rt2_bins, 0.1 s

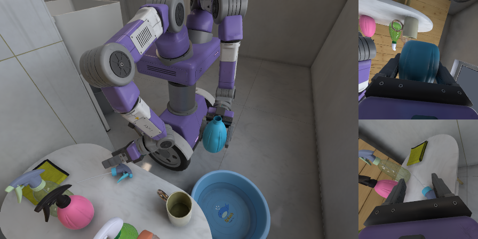R -13 -553 496, -72 -59 -35, -38 77 -51, 68. L 312 -357 578, 14 -96 -26, 99 14 0, 83. Camera 394 -740 1025, -36 64 -68, 88 47 -2

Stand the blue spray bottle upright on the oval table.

0 136 132 143 138 116 128 72 128 128 128 128 128 128 46
